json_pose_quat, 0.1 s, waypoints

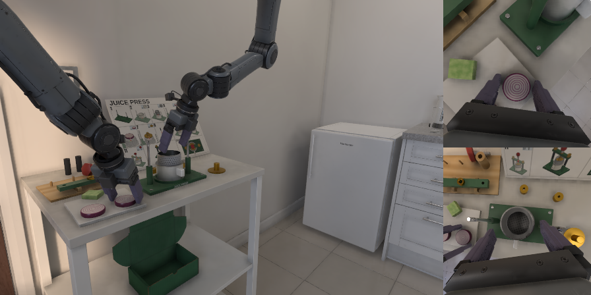R 233 -9 133, 40 11 -91, 27 -96 0, 93. L 182 191 29, 24 -35 -90, -82 -57 0, 67. Base. Camera -475 495 334, 68 -70 -24, -72 -70 1
{"right": {"position": [0.233, -0.009, 0.133], "rotation": [0.029, -0.968, -0.132, -0.211], "gripper": 0.093}, "left": {"position": [0.182, 0.191, 0.029], "rotation": [0.102, 0.865, -0.452, 0.193], "gripper": 0.067}, "base": [0.000, 0.000, 0.000]}

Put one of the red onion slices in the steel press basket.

{"right": {"rotation": [0.030, -0.967, -0.131, -0.215]}, "left": {"rotation": [0.101, 0.866, -0.450, 0.194], "gripper": 0.064}, "base": [0.000, 0.000, -0.001]}
